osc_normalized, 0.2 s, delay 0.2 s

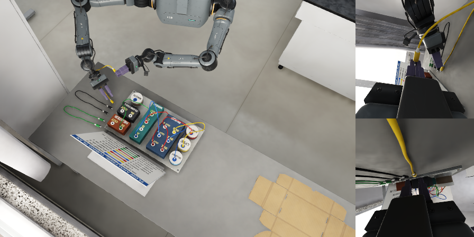R 582 -357 798, 56 60 -58, -73 68 0, 21. L 487 -307 904, 72 -70 0, 0 0 -100, 4. Base. Camera 1344 82 2249, -42 -2 -91, -13 99 4

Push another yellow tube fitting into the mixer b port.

[0.012, 0.009, -0.037, 0.000, 0.000, 0.000, 0.55, 0.000, 0.000, 0.000, 0.000, 0.000, 0.000, 1.00, 0.000, 0.000, 0.000]
